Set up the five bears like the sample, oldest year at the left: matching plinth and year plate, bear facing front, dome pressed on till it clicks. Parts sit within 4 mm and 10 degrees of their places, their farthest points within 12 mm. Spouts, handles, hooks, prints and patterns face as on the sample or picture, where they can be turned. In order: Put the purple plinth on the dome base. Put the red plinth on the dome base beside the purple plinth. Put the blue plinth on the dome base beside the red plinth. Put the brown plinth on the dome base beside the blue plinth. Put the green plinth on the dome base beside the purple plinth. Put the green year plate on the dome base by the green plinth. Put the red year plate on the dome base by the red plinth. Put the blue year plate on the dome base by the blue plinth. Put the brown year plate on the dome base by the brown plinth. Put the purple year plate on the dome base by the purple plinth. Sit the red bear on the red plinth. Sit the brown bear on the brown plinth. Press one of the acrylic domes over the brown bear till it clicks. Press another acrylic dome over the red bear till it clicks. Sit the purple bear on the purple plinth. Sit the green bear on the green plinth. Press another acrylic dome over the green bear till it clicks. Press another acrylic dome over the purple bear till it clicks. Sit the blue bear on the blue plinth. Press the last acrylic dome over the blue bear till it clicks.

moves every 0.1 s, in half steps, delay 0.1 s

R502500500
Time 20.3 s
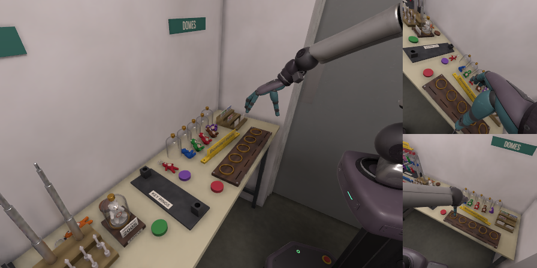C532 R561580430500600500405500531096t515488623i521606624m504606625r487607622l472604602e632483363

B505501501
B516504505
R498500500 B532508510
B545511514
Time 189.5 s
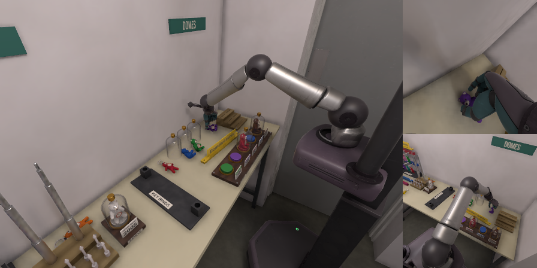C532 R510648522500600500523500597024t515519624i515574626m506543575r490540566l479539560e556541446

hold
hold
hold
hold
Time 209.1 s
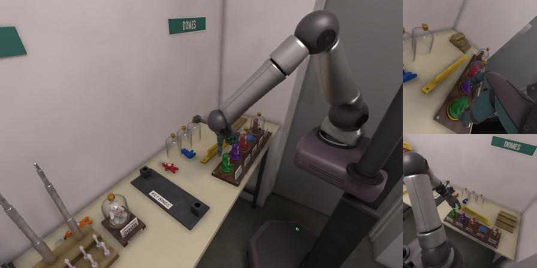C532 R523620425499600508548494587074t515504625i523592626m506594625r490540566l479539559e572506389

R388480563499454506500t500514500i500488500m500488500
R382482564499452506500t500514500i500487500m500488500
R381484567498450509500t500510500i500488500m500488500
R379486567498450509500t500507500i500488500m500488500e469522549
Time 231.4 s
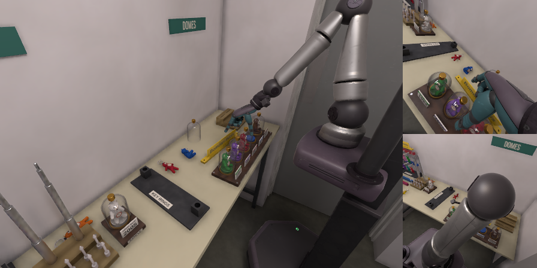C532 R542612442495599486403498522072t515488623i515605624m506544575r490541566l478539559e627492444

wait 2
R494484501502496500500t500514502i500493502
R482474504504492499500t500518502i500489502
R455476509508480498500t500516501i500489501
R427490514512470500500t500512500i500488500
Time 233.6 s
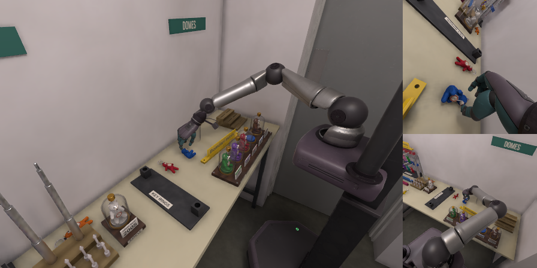C532 R479642456484597519424500435024t515520625i515574626m506544574r490540566l479539560e587556482

hold
hold
hold
R503508504
R501518506
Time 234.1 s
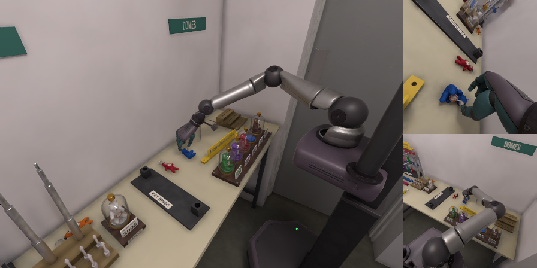C532 R478643456483597519425500434024t515520625i515574626m506544574r490540566l479539560e586559481

R500526508
R498530509
R497528507
R499524506
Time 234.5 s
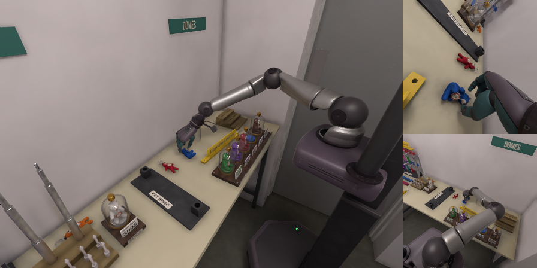C532 R477647457483597519425500434024t515520625i515574626m506544574r490540566l479539560e586562481

R500516502
hold
hold
hold
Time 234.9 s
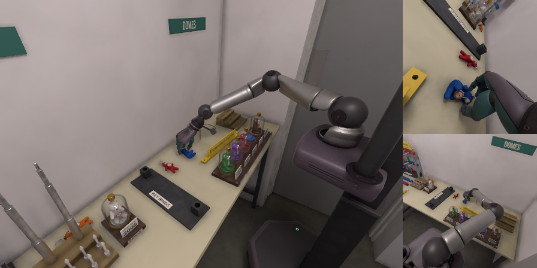C532 R477651458483597519425500434024t515519625i515574626m506544574r490540566l479539560e585565481

hold
Rt500506500i500494500
hold
Rt500506500i500494500
Rt500505500i500494500
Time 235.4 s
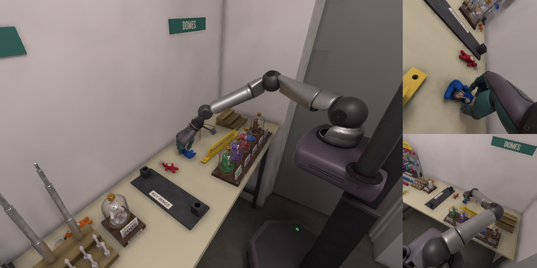C532 R477651458483597519425500434017t515524625i515569626m506544574r490540566l479539560e585565481

Rt500505500
Rt500502499i500497499r500500499
R502496500t500502499i500497499m500500499l500500499
R504490497i500497499
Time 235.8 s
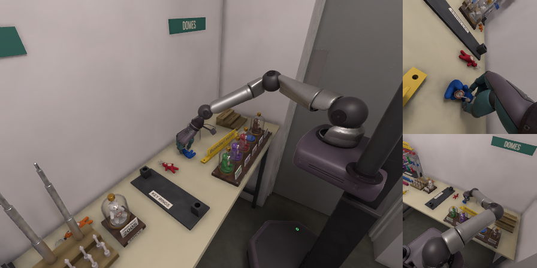C532 R477651458483597519425500434011t515528624i515565625m506544574r490540566l479539560e585565481

R507478495t500502500m500500498r500500499
R512462489
R520450480r500500499l501500499e513462504
R529444470
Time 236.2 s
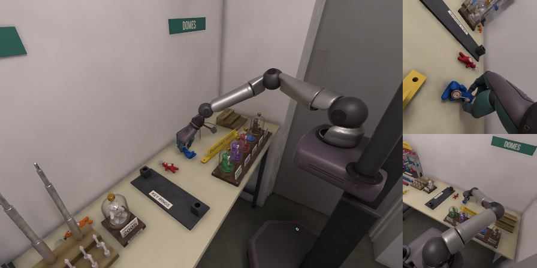C532 R478647457483597519425500434010t515528624i515564625m506544572r490540565l478539559e585562481

R535444460
R540450457
R540454457
R535452462
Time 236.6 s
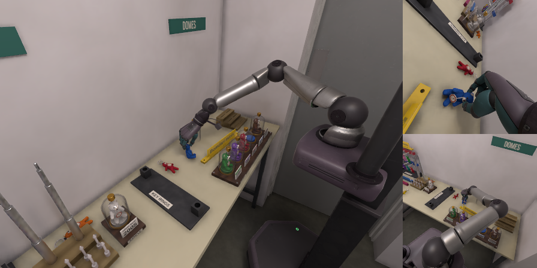C532 R483639451482596520425500434010t515529624i515564625m506544572r490540564l479539558e588553481

R530444476
R527432491500502498500
R533422510500506498500
R546418526500512500500
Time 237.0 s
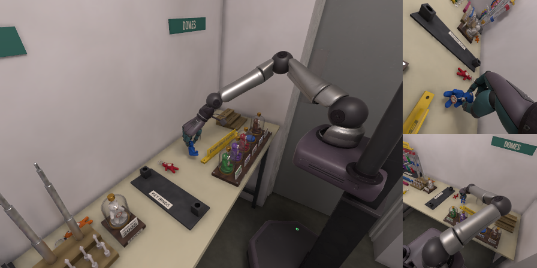C532 R488628448483597520424500435010t515529624i515564625m506544572r490540564l479539558e593541480

R563424540500518500500e574434502
R580436553500522500500
R592452561500526498500
R599464566500528498500
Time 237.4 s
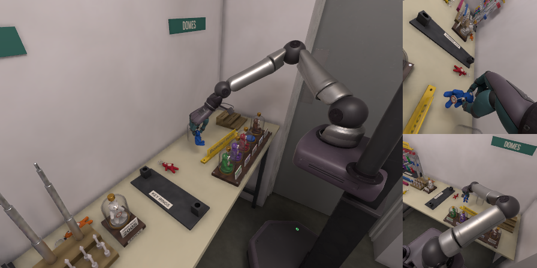C532 R497618454485597521418500442010t515529624i515564625m506544572r490540564l479539558e602533480

R602476569500528498500
R604484571500530500500
R604490573500530500500
R606494571500530500500e587458477
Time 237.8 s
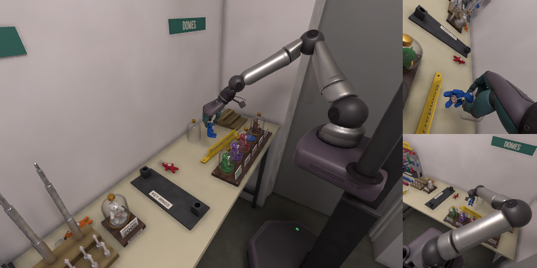C532 R515614467489597523409500458010t515529624i515564625m506544572r490540564l479539558e621520477

R606498573502530498500e583464477
R606502571502530498500e579470476
R606506571500530498500e574472473
R604510571500530498500e570476472
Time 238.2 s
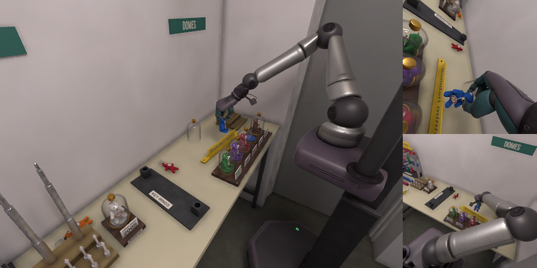C532 R529614477493597525404501471010t515529624i515564625m506544572r490540564l479539558e631516474

R599512568500528498500
R594514565500526500500
R582514555500524500500
R569514547502520500500
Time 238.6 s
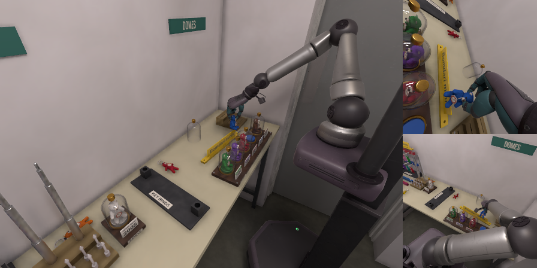C532 R545617488497597525401501486010t515529624i515564625m506544572r490540564l479539558e642513470

R551512533502514498500
R535510522502510498500
R520506510
hold
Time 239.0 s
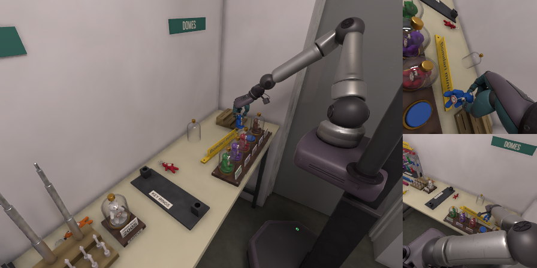C532 R553619494500597526400502494010t515529624i515564625m506544572r490540564l479539558e646511468

R504500501
hold
hold
hold
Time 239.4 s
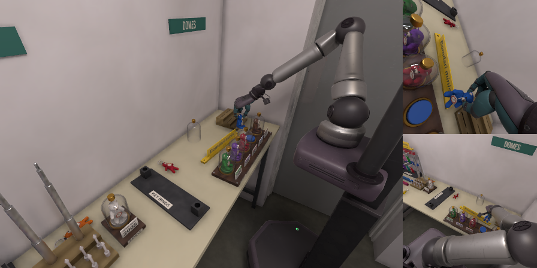C532 R554619494501597526400502495010t515529624i515564625m506544572r490540564l479539558e646511467

hold
R499500496
hold
hold
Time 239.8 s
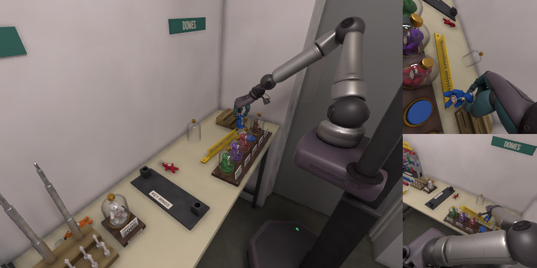C532 R554619494501597526400502495010t515529624i515564625m506544572r490540564l479539558e646511468

R500498498
hold
hold
hold
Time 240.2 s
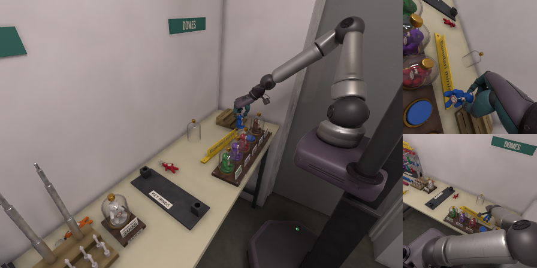C532 R554619494501597526400502495010t515529624i515564625m506544572r490540564l479539558e646511467

R504496497
R507494495502500502500
R518494486507498503500
R529500480513496502500
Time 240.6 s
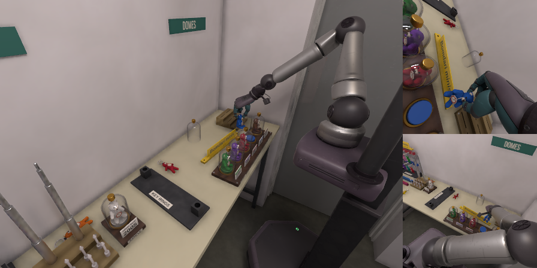C532 R554618494500596527400501495010t515529624i515564625m506544572r490540564l479539558e646510466

R541512469516496501500
R548522464521494502500
R551528461523494504500
R552530465524496506500
